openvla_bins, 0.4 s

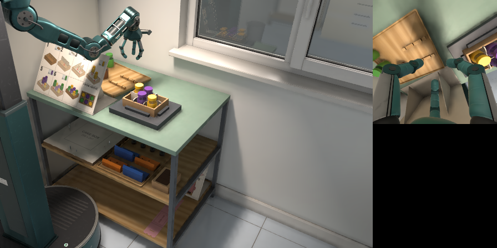R -287 -366 1913, -12 84 53, -6 53 -85, 56, tips 0 -36 152, 31 18 153, -31 18 153. Base. Camera 1795, 6 -83 -56

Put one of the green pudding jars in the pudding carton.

81 92 178 127 107 117 96 128 128 128 128 128 128 128 128 128 128 128 128
